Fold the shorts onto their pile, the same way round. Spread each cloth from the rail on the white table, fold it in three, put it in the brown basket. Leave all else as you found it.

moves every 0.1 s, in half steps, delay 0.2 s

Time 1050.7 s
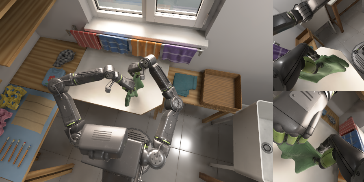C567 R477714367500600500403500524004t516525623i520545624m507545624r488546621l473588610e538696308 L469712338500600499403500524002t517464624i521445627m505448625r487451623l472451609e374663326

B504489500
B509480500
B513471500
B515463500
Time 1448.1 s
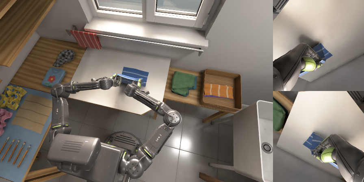C567 R486731362523533592492594468000t515540625i523549625m504549626r488547622l472549609e533692285 L437729377522533592508406532000t514459625i521450625m504450626r488453622l472450609e359690329

R490532459486500503500 L490532457488500503500
R490534457486500503500 L490532457488500503500
R490534457488500503500 L490532457486500503500
R490532457486500503500 L490534457486500503500
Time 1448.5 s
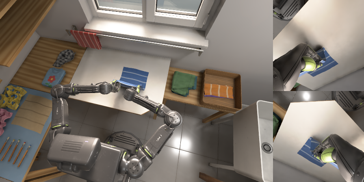C567 R483739353522542588490591459000t515540625i523549625m504549626r488547622l472549609e534695284 L435738367522542588510409541000t514459625i521450625m504450626r488453622l472450609e358693328

R488532457486500503500 L488534457486500503500
R488532457488500503500 L488532455486500503500
R490534455486500503500 L490532455488498503500
R490534455486500503500 L490532455488498503500
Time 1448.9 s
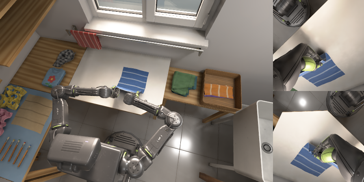C567 R481747343520551584488586451000t515540625i523549625m504549626r488547622l472549609e535698283 L433746358521551583513414550000t514459625i521450625m504450626r488453622l472450609e356696328

R490532457486500503500 L490532455486500501500
R490532457486500503500 L490532457486500501500e494510499
R488532457488500503500 L488530457486500503500
R490530459488500503500 L490528459488500503500
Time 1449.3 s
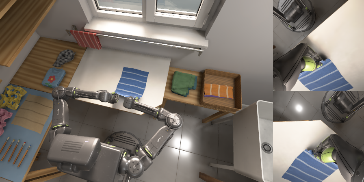C567 R479755333519560578486580442000t515540625i523549625m504549626r488547622l472549609e536702282 L430754348519559578514420558000t514459625i521450625m504450626r488453622l472450609e355699328

R492526463490500503500 L490526463490500503500
R493520471492500501500 L493518471492500503500
R494512480494500501500e498500502 L496512480494500501500
R495506488 L497506488496500500500
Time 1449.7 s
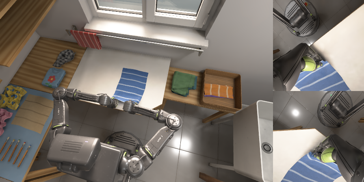C567 R477761325518566573485576436000t515540625i523549625m504549626r488547622l472549609e536705282 L428760340518565573515424564000t514459625i521450625m504450626r488453622l472450609e355702328

hold
hold
hold
R502498500t502523490m500493496 L502498498t504477490
Rt501514494i497495498m500499498r499506500l499505501 Lt503486494i499506497m500500498r499495500l499495501
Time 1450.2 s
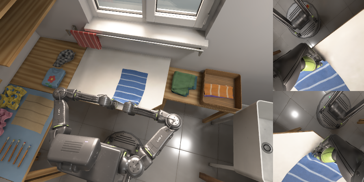C567 R476762324518567572484575435000t515540625i523549625m504549626r488547622l472549609e536705282 L428761339517567572516426565000t514459625i521450625m504450626r488453622l472450609e355703328

Rt500497498i498508500m500512500r499514501l498513501 Lt502503499i500491501m500489500r500489500l499488501
Rt500485500i500518500m501518500r500521500l499519500 Lt501515500i500482501m500485500r500482500l500482501
R500496498t501482500i499519500l500515500 Lt502519500i500481500m501485500
R500496496i499515500m500512500 L500496496i500486499m500488500r501491499
